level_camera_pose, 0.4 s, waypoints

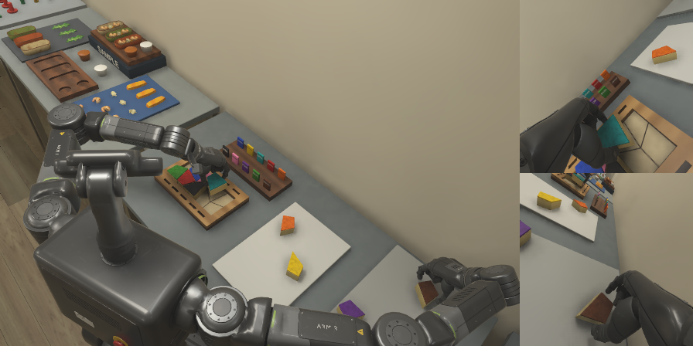R 513 935 486, -1 100 0, -40 0 92, 41, tips 15 8 125, 15 84 126, 6 44 74, -10 41 66, -22 39 60. L -88 912 825, 2 100 0, -87 2 -50, 28, tips 15 -17 124, 15 -76 126, 6 -45 63, -10 -43 56, -22 -41 51. Base. Camera 986, 4 73 69, 100 -6 0
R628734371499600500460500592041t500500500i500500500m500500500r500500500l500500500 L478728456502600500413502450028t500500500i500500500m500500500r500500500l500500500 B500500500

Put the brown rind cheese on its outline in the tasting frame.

R628736371500600500461500592039t500501500m500500501l501500500 L478733456502600500413501450013t501490499i501511498l501501501
